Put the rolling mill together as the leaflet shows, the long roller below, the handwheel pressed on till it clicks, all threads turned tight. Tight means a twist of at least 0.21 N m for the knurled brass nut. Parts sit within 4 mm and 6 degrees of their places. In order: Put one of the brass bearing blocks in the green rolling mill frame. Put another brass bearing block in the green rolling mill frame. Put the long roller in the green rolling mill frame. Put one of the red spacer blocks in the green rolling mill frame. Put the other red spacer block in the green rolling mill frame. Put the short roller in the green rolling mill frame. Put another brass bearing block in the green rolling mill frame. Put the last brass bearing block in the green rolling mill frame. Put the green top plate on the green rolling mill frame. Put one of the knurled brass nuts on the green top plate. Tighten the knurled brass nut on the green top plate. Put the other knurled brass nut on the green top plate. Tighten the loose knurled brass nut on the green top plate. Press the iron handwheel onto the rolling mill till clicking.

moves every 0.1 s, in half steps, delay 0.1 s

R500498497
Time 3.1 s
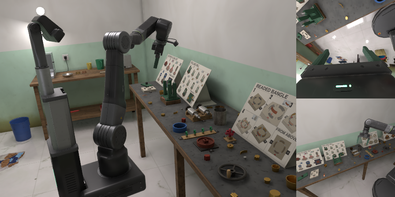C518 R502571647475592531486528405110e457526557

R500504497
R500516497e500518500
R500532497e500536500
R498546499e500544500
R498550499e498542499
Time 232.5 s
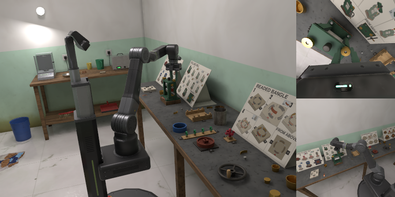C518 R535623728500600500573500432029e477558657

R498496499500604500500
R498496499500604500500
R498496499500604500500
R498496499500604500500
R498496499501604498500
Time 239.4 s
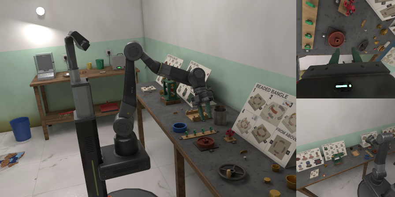C518 R561633558511585448570456444038e474544604

R513508415485468517500
R513508415486468520500
R514508416486468520500
R514508416486468520500
R513508415486468520500
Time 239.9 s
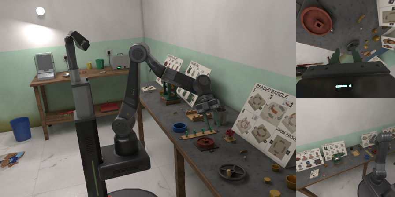C518 R564635537512581442589465470038e480546599

R513508415486470520500
R513508418486472520500
R512508421486472520500
R510506434488476516500
R507504448491482514500
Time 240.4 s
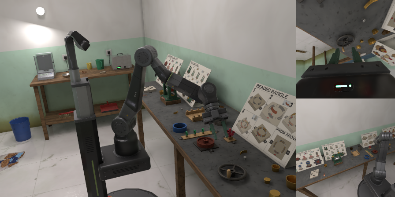C518 R568638515514576437598481499038e488550591

R507504450491482514500
R507510444489482514500
R509518436488480516500
R510528434489480517500
R508538446493486510500
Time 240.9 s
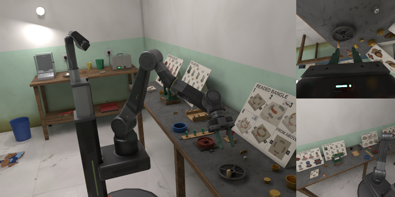C518 R570643497514572432598498519038e496555581

R505542462496494505500
R502528483
R500510496
hold
hold
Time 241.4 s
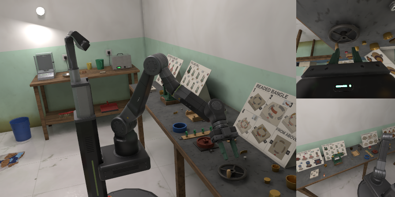C518 R571649492515571431598500521038e500559577

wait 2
R498498504
R497498505
hold
R496498503
hold
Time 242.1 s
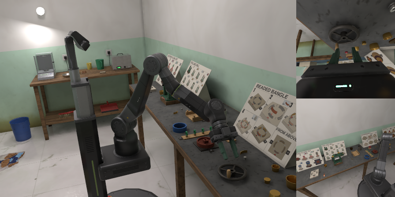C518 R571649493515571431598500521038e500558577

hold
R498520495500498500500
R496540489500496500500
R497542488500496500500
R497528492
R498520495
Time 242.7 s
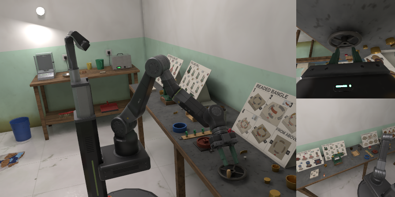C518 R571657490516571432597500523038e502561574

R500516496
R500514496
R500514496
R500516496500498500500
R500514496
